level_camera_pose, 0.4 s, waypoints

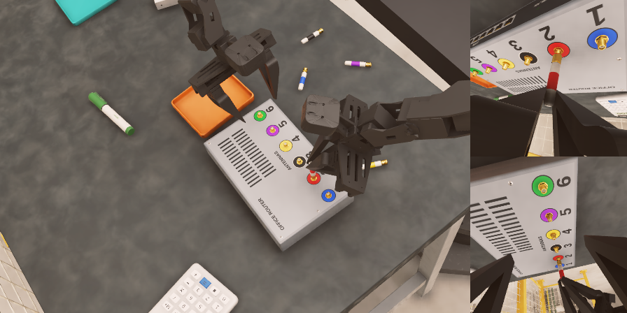R -111 800 522, 32 85 -42, 80 -1 60, 66. L -29 817 413, -70 71 9, -14 -1 -99, 7. Camera 916, -16 87 47, 98 18 0
R472700381532585458580499560066 L493704353430571509486499401007

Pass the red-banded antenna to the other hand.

R472700381532585458580499560065 L493704353441571537446499416003
